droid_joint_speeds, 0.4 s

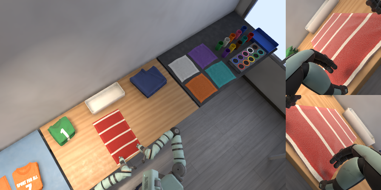R joints 96 61 -57 139 102 -122 131, 476 -100 840, 0 0 -100, 100 9 0, 40, tips 13 13 104, 18 66 105, 3 66 105. L joints 95 57 -55 136 100 -122 126, 483 81 842, 0 0 -100, -99 16 0, 40, tips 13 -13 104, 17 -65 106, 4 -66 105. Torso joints 80. Base. Camera 318 119 2662, 28 -28 -92, -61 -79 5

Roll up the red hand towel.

[-0.03, -0.01, -0.01, 0.01, -0.07, -0.01, 0.01, 0.60, 0.001, 0.014, 0.001, 0.000, -0.009, 0.000, 0.000, -0.010, 0.000, -0.02, -0.01, -0.01, 0.00, -0.06, 0.00, 0.01, 0.62, 0.001, -0.014, 0.001, 0.000, 0.015, 0.000, 0.000, 0.014, 0.002, 0.000, 0.000, 0.000, 0.000]
